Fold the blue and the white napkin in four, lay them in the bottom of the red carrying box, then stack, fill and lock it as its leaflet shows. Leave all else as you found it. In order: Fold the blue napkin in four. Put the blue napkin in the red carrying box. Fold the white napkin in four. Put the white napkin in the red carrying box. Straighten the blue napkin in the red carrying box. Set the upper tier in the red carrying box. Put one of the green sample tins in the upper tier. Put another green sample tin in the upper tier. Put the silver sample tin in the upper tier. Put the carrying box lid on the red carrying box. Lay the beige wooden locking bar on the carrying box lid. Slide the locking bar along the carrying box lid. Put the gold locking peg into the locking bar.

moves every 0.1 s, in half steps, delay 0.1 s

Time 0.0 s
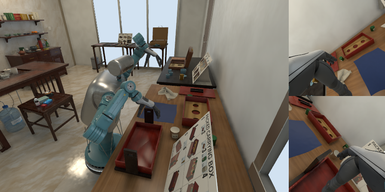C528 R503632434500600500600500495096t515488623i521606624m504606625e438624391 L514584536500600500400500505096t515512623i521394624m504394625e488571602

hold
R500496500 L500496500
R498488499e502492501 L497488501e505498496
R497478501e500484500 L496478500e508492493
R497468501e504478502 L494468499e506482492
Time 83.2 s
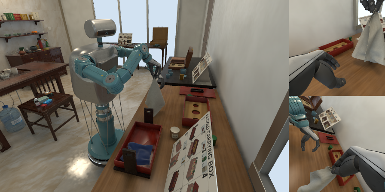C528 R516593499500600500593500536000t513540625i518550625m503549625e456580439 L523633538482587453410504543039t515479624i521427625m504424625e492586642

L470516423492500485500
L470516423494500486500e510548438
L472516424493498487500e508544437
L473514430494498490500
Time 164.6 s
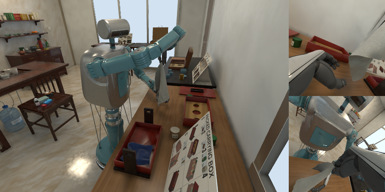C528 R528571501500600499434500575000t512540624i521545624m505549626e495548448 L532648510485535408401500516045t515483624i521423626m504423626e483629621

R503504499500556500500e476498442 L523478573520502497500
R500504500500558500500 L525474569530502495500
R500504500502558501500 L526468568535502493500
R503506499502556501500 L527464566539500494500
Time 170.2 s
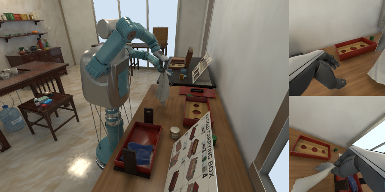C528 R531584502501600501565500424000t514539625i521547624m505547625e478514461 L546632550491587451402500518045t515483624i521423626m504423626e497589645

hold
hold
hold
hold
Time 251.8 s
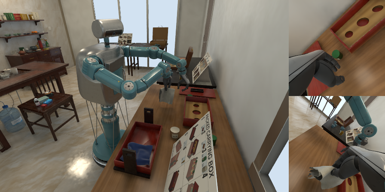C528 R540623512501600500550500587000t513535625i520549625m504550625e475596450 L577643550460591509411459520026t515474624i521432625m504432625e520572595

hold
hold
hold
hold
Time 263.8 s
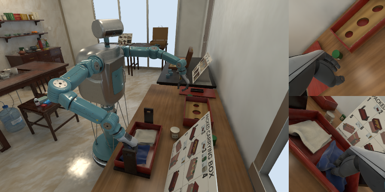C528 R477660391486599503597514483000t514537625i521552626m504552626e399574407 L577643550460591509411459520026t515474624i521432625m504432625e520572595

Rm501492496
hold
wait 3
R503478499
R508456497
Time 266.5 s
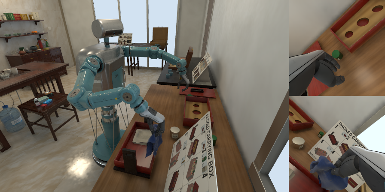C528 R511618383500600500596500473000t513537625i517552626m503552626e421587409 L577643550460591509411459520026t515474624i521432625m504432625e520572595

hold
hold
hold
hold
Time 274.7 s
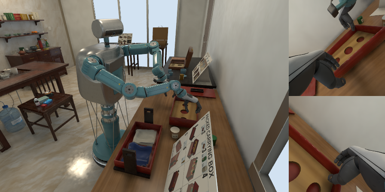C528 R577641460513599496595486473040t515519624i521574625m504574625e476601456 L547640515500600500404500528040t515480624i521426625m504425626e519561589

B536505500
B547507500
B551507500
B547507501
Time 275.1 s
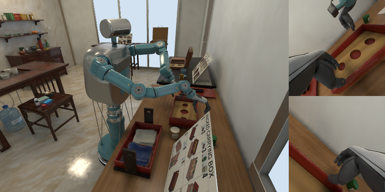C528 R594641457513599496595486473040t515519624i521574625m504574625e489601455 L564641513500600500404500528040t515480624i521426625m504425626e533561587

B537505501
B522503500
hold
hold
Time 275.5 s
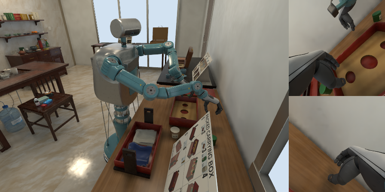C528 R609641456513599496595487473040t515519624i521574625m504574625e507601453 L579641511499600500404499528040t515480624i521426625m504425626e550561585

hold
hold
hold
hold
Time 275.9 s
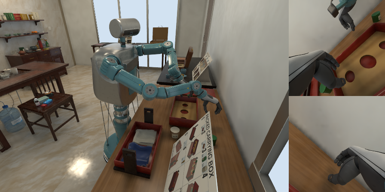C528 R608641456513599496595487473040t515519624i521574625m504574625e506601453 L578641511500600500404500528040t515480624i521426625m504425626e549561585

hold
R483500507503500508500 L484500510
R468498513505502516500 L467500516
R462496516504502518500 L460500520500502500500
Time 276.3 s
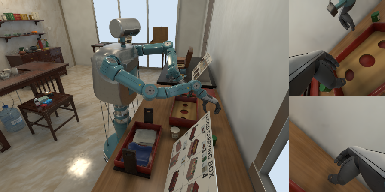C528 R605641457509600497596490472040t515519624i521574625m504574625e506602452 L576641513500600500404500528040t515480624i521425625m504425626e549561586

R467496516505502516500 L466500518
R481500510 L478500511
hold
R500500500
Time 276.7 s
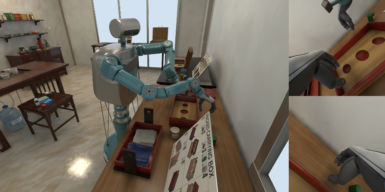C528 R599641460501600500596500471040t515519624i521574625m504574625e505602451 L570641516500600500404500529040t515480624i521426625m504425626e550560589

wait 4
R499500502
hold
hold
hold
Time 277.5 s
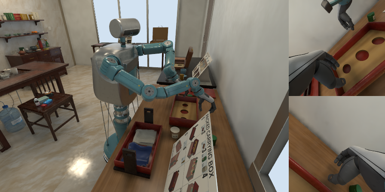C528 R599640460501600500596500471040t515519624i521574625m504574625e505603451 L570640515500600500404500529040t515480624i521425625m504425626e550560589

B495499500
B485496500
L496498500 B474492500
B470491500
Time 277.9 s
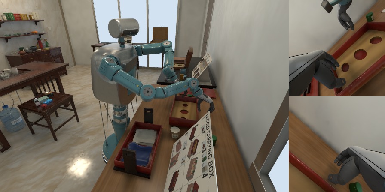C528 R595641460500600500596500471040t515519624i521574625m504574625e502603451 L566641516499600500404500529040t515480624i521425625m504425626e547560589

B477493500
hold
hold
hold
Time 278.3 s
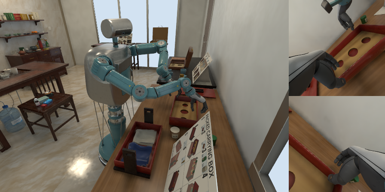C528 R586640459501600500596499471040t515519624i521574625m504574625e492603451 L556640515500600500404500529040t515480624i521426625m504425626e537560589

hold
hold
hold
hold
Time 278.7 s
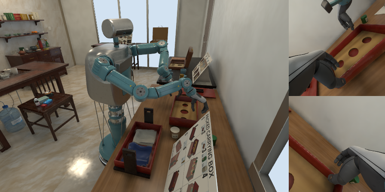C528 R587640459501600500596499471040t515519624i521574625m504574625e493603451 L557640515500600500404500529040t515480624i521425625m504425626e537560589

hold
hold
R500518500 L500518500
R501536498 L502536501
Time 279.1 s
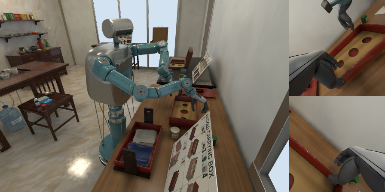C528 R587641459501600500596499471040t515519624i521574625m504574625e493603451 L557641515500600500404500529040t515480624i521425625m504425626e537560589

R501548498 L502548501
R501548498 L500548500
R500544500 L500544500
R500538500 L500536500e499520488
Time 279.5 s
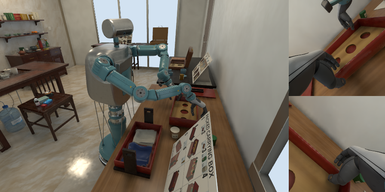C528 R587650459500600500596500471040t515519624i521574625m504574625e492605453 L557650515500600500404500529040t515480624i521425625m504425626e538566587

R500522500 L500522500
hold
hold
hold
R500500500
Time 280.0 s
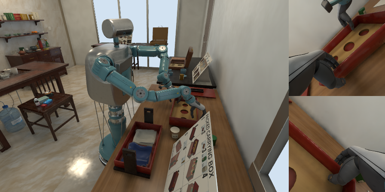C528 R587654459500600500596500471040t515519624i521574625m504574625e492606454 L557654515500600500404500529040t515480624i521425625m504425626e538569586

hold
hold
L503500499
hold
L500500500
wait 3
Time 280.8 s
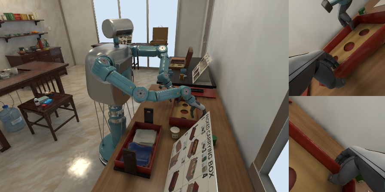C528 R587654459500600500596500471040t515519624i521574625m504574625e492606454 L558654515500600500404500529040t515480624i521426625m504425626e538569586

Rt500505500i500496500m500495500 Lt500495500i500504500m500506499
hold
Rt500505500i500496500m500495500 Lt500495500i500504500m500505500
Rt500504500i500496500m500495500 Lt500496500i500504500m500504500
Rt500504500i500496500m500495500 Lt500497500i500504500m500504500
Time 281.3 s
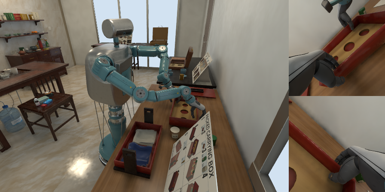C528 R587654459500600500596500471030t515524624i521570625m504569625e492606454 L558654515500600500404500529030t515475624i521430625m504431625e538569586

Ri500496500m500495500 Lt500497500i500504500m500505500
Rt500504500i500496500m500495500 Lt500496500i500504500m500504500
Rt500504500i500496500m500495500 Li500504500m500504500
Rt500504500i500496500m500495500 Lt500496500i500504500m500504500
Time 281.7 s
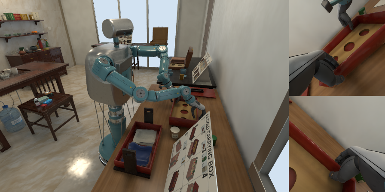C528 R587654459500600500596500471020t515528624i521565625m504562625e492606454 L558654515500600500404500529020t515471624i521435625m504437625e538569586

Rt500504500i500496500m500495500 Lt500496500i500504500m500504500
Rt500504500i500496500m500495500 Lt500496500i500504500m500504500
Rt500504500i500496500m500499500 Lt500496500i500504500m500505500
Rt500504500i500496500 Lt500496500i500504500m500505500
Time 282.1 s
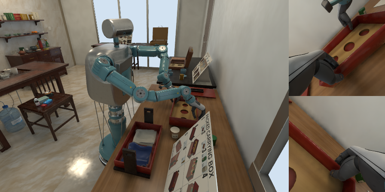C528 R587654459501600500596499471010t515533624i521560625m504558626e492606454 L558654515500600500404500529011t516467624i521440625m504442625e538569586

Rt500504500i500496500m500501499 Lt500496500i500504500m500499500
Rt500504500i500495500 Lt500496500i500504500m500499500
Rt500504500i500501500 Lt499500500i500501500m500501500
Rt500504499i500496499m500498500 Lt501491496i500506497m500505498
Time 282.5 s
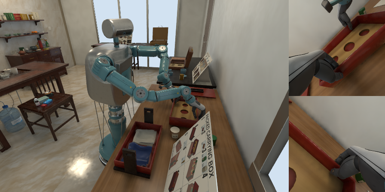C528 R587654459501600500596499471006t516537625i521557626m504559625e492606454 L558654515500600500404500529006t516463625i521443626m504442626e538569586

Rt501514494i499489495m500495498 Lt502480492i499513494m500509496
Rt502523489i499482492m501491496 Lt503473488i499518492m501511495
Rt503526488i499481492m501491496
hold
Lm500509496
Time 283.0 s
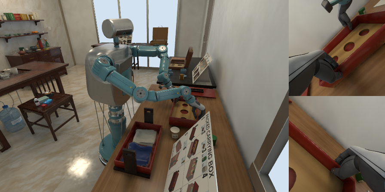C528 R587654459500600500596500471002t516539624i523556625m505557624e491606454 L558654515500600500404500529002t515462624i521445625m505444625e538569586

R499500502 Li499516493
hold
hold
R499476502 L501474498
R497448501t502526488i493482491m500493497 L498448499
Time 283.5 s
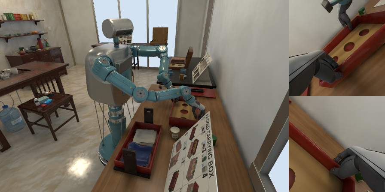C528 R587654459500600500596500471002t517538624i527555625m505556624e491607454 L557654515500600500404500529002t515462624i520445625m504445625e538569586

R488416498500498500500 L488418494e498446508
R474402493 L473402491500498500500e495434502
R463396490 L461392484e491428500
R455398488502496501500 L451396481
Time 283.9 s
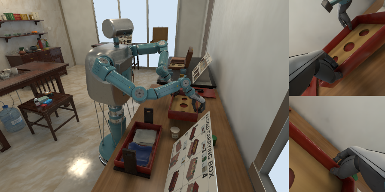C528 R584637458500600500596500471002t518538624i528554625m505556624e491604449 L554637514500600500404500528002t515462624i520445625m504445625e537560588

R440406485t501527487i491482491 L439404479500498500500
R429416481 L427414476
R422430477e483498471 L418426471e480450460
R421440475500498500500e464492448 L415438472e478454455
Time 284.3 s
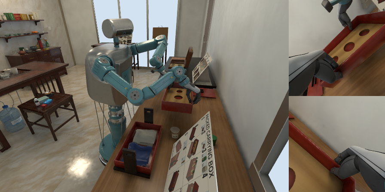C528 R571618454500600500596500472002t517539624i524555625m504556625e486602439 L540619510500600500404500528002t515462624i520445625m504445625e535548585

R432452478 L431454477500498500500e480466460
R450466483 L449468485
R477480492 L472480492
L490490497
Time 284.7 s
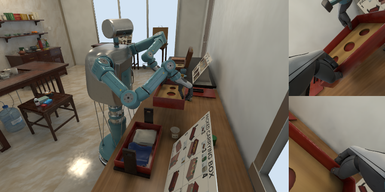C528 R558610450501600500596499473002t516539624i524556625m504556625e480602430 L528610505500600500404500527002t515462624i520445625m504445625e531541578

Rt504526488
L500498500
hold
B499498500
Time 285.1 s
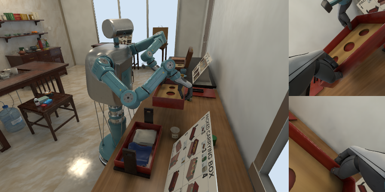C528 R558610450500600500596500473002t516539624i524555625m504556625e479601430 L527610505500600500404500527002t515462624i520445625m504445625e531540577

B497491500
B493480500
B489470500
B486461500
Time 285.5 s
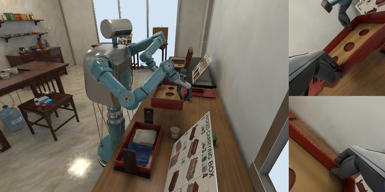C528 R555610445500600500596500473002t517539624i524555625m504556625e477601426 L524610501500600500404500527002t515462624i520445625m504445625e528540573

B484454501
B481448501
B479443500
B478440500
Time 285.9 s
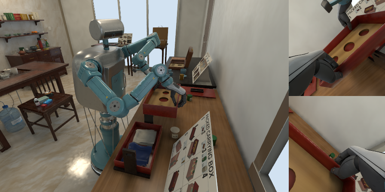C528 R542610427500600500596500473002t517539624i524555625m504556625e465601409 L511610482500600500404500527002t515462624i520445625m504445625e516540556

B478439501
B478439501
Rt504526488i496480490m500492496 B479441501
B481445500
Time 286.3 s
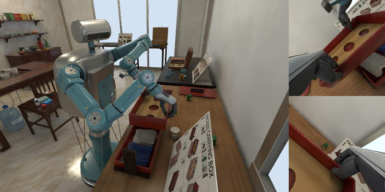C528 R525610403500600500596500473002t517539624i524555625m504556625e449601386 L494610458500600500404500526002t515462624i520445625m504445625e499540533

B483451500
Rt505526488i499481491 B485458500
B487467501
Ri501483493 B491476501
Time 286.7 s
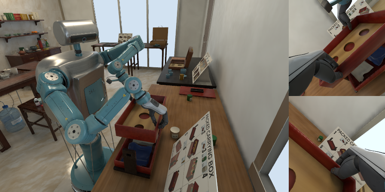C528 R513610385500600500596500474002t516539624i516555625m504556624e435601366 L481610440500600500404500526002t515462624i520445625m504444625e486540513

R501498503499500502500i504485494 L500498504500500500500 B495485500
L503498504
Rt504526488i502483493
Ri499482491
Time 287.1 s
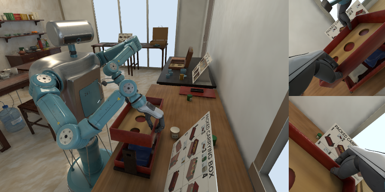C528 R509610380500600500596500474002t518539624i521555625m504556625e431601360 L478610435500600500404500526002t515462624i520445625m504445625e481540507

hold
hold
Rt501526488i496481491
hold
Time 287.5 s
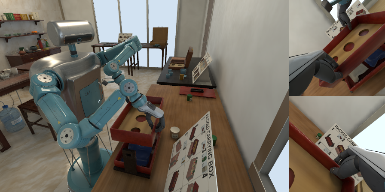C528 R510610380500600500596500473002t519538624i524555625m504556624e431601360 L478610436500600500404500526002t515462624i520445625m504445625e481540507

hold
hold
R494510495500502500500 L497510496500502500500
R487522491500504500500 L494520495
R489528492 L494528495500502500500
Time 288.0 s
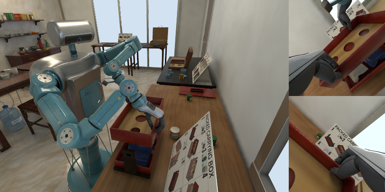C528 R509610380500600500596500473002t518538624i522555625m504556624e431602360 L478610436500600500404500527002t515462624i520445625m504445625e481540507

R496526495t501526488i498482492 L497528496
R500528500 L500528500
R500530500 L499530502
R500536500 L499538502
